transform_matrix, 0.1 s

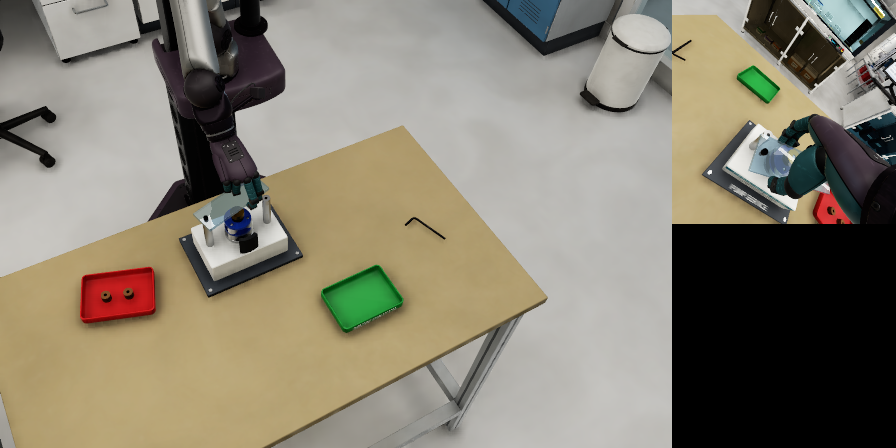R 483 -65 162, -2 1 -100, 99 14 -2, 52, tips 14 11 125, 23 77 125, 7 80 126, -10 42 56, -22 42 51. Base. Camera 1347 -325 1255, -52 29 -80, 43 90 5
matrix: -0.144 0.989 -0.017 0.483 0.990 0.144 0.005 -0.065 0.008 -0.017 -1.000 0.162; gripper: 0.052; thumb: 0.014 0.011 0.125; index: 0.023 0.077 0.125; middle: 0.007 0.080 0.126; ring: -0.010 0.042 0.056; little: -0.022 0.042 0.051
base: 0.000 0.000 0.000

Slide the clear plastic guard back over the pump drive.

matrix: 0.065 0.998 -0.007 0.505 0.998 -0.065 0.002 -0.059 0.002 -0.007 -1.000 0.163; gripper: 0.037; thumb: 0.018 0.029 0.123; index: 0.022 0.068 0.124; middle: 0.006 0.069 0.123; ring: -0.011 0.043 0.055; little: -0.021 0.042 0.051
